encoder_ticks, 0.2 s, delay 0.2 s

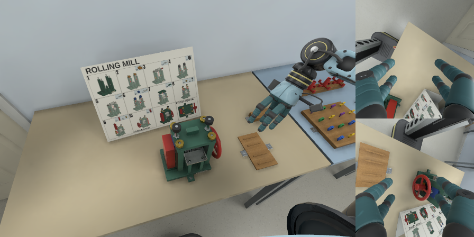R joints 76 88 -83 99 -58 90 81, 366 -363 1050, -21 52 -83, -25 79 56, 79, tips 18 -48 131, 19 48 131, -19 48 131, -19 -48 131. L joints 97 99 -83 126 -82 102 58, 332 397 1124, 0 0 -100, 87 50 0, 72, tips 19 44 131, 19 -44 131, -19 -44 131, -19 43 131. Torso joints 787. Base. Camera 125 -21 1481, 60 -17 -78, -28 -96 0
2912,3044,1107,3174,1383,3078,2975,79,18,-48,131,19,48,131,-19,48,131,-19,-48,131,3154,3176,1107,3483,1113,3208,2706,72,19,44,131,19,-44,131,-19,-44,131,-19,43,131,787,0,0,2048

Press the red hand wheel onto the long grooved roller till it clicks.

done
